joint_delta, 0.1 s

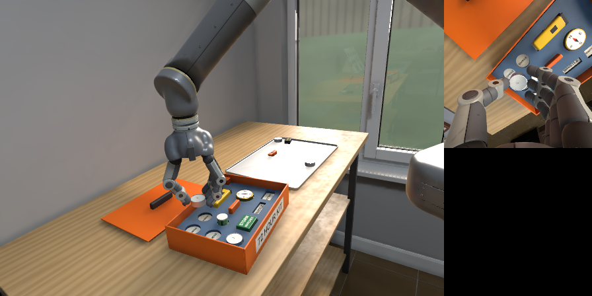R joints -47 43 -2 90 -15 56 134, 490 427 131, 2 -2 -100, -24 -97 2, 35, tips 0 -29 176, 30 25 178, 0 29 179, -30 27 178. Torso joints 860. Base. Camera -116 608 484, 86 -37 -35, -42 -90 -9

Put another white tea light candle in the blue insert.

R474526492475507499542485t500502500i500499500m500495499r500500500 B500500500
